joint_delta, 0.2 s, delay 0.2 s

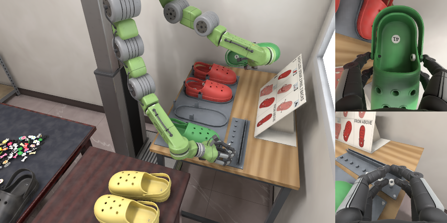R joints 36 2 14 54 94 -73 8, 568 -283 48, 77 49 -41, 54 -84 1, 0, tips 18 -7 146, 18 6 146, -18 14 146, -18 -13 146. L joints -16 33 35 13 10 -149 6, 552 253 231, -27 82 -50, -28 43 86, 110, tips 18 74 143, 18 -52 151, -18 -43 148, -18 64 143. Torso joints 792. Base. Camera 571 -1011 898, -28 70 -66, 94 34 -3

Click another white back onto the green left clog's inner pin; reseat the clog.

R477439542569460512555501t500502499i500496498m500494498r500506498 L500497504501500499501485t500441501i501572477m501564470r501419478 B500500500
